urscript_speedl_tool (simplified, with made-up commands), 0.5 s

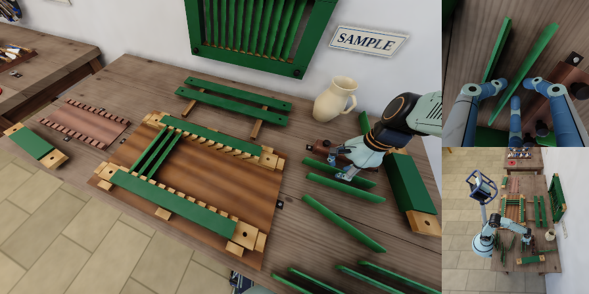R 395 492 241, 0 100 0, 45 1 89, 32, tips 0 -24 147, 21 12 147, -20 12 147. Base. Head 23 56. Camera 517, 0 83 56, 100 0 0

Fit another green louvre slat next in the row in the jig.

speedl(in_tool([0.000, 0.001, 0.010, 0.00, 0.00, 0.00]), a=5)
rq_move(224)
set_thumb([0.000, 0.018, 0.000])
set_index([-0.015, -0.009, 0.000])
set_middle([0.016, -0.010, 0.001])
set_base([0.000, 0.000, 0.000])
set_head([0.00, 0.00])
